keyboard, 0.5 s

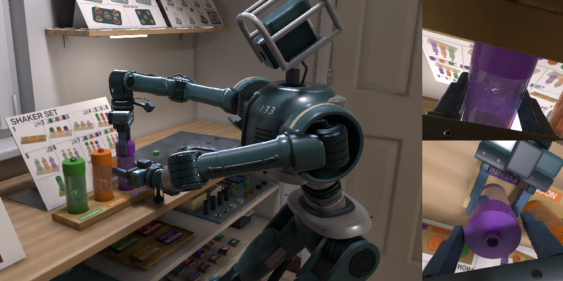R -264 395 1269, 0 100 0, 3 0 -100, 72. L -274 467 1276, -80 0 60, -60 1 -80, 56. Base. Camera 558, 0 28 96, 100 -1 0

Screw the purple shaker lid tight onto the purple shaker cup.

R> f2 q23 x23 L> x10
